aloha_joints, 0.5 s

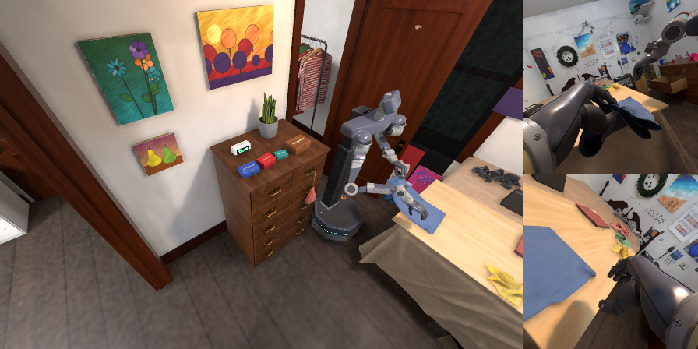R joints 44 41 -75 92 26 -48 17, 582 -94 141, 28 12 -95, 87 37 31, 50, tips 15 14 124, 21 79 125, 4 79 125, -12 80 122, -27 82 109. L joints -31 -57 11 128 2 8 28, 316 123 165, 54 -45 -71, -78 4 -62, 0, tips 17 -43 122, 27 -57 126, 3 -58 125, -13 -52 122, -28 -54 109. Torso joints 603. Base. Camera 695 -1477 1380, -59 41 -69, 57 82 0
[-0.544, -0.998, 0.199, 2.227, 0.027, 0.132, 0.489, 0.00, 0.017, -0.043, 0.122, 0.027, -0.057, 0.126, 0.003, -0.058, 0.125, -0.013, -0.052, 0.122, -0.028, -0.054, 0.109, 0.771, 0.707, -1.314, 1.606, 0.449, -0.833, 0.298, 0.52, 0.015, 0.014, 0.124, 0.021, 0.079, 0.125, 0.004, 0.079, 0.125, -0.012, 0.080, 0.122, -0.027, 0.082, 0.109, 0.603, 0.000, 0.000, 0.000]

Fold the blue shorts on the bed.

[-0.546, -1.000, 0.200, 2.229, 0.027, 0.133, 0.489, 0.00, 0.019, -0.072, 0.107, 0.020, -0.037, 0.117, 0.004, -0.049, 0.121, -0.013, -0.052, 0.122, -0.028, -0.055, 0.109, 0.772, 0.708, -1.314, 1.608, 0.451, -0.834, 0.297, 0.52, 0.015, 0.014, 0.124, 0.021, 0.079, 0.125, 0.004, 0.079, 0.125, -0.012, 0.080, 0.122, -0.027, 0.082, 0.109, 0.603, 0.002, 0.000, 0.000]
